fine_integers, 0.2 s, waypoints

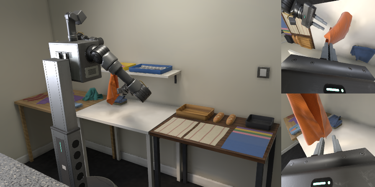R 446 -49 1036, 48 79 -38, 86 -52 1, 26. L 464 60 1201, 9 -43 -90, 20 89 -41, 3. Base. Camera -1066 -1552 1645, 73 62 -29, 63 -77 -6
44599,-4904,103564,-19466,-11044,-13085,2590,46394,6040,120069,2659,29287,-6510,280,0,0,0

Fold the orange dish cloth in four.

44128,-3689,102809,-20159,-9738,-14078,2588,46312,6014,120055,2653,29279,-6511,446,2,0,-1
